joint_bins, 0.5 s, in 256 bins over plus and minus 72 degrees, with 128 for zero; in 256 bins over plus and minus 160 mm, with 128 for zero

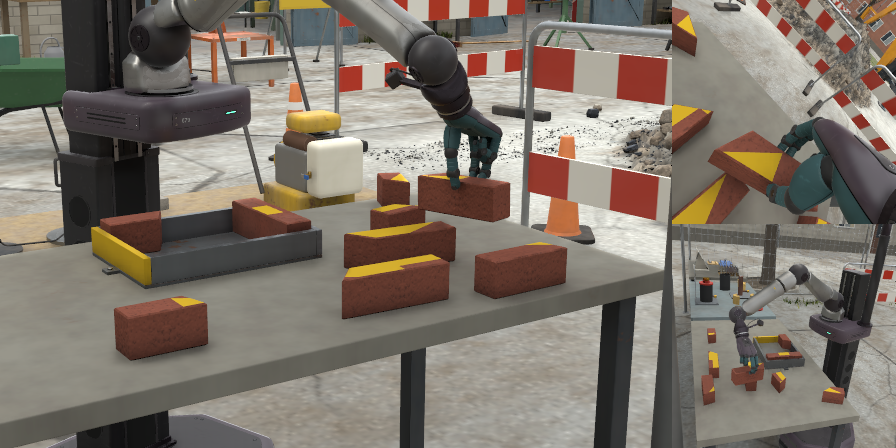R joints -3 61 -7 58 -131 -66 72, 672 113 939, 1 0 -100, 9 100 0, 42, tips 15 19 124, 23 76 126, 7 76 125, -10 42 56, -22 42 51. Torso joints 735. Base. Camera 1632 -1463 1340, -60 76 -25, 79 62 0

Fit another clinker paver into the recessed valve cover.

137 110 129 164 112 118 83 72 128 128 128 128 128 128 128 128 128 128 128 128 128 128 128 129 128 128 128
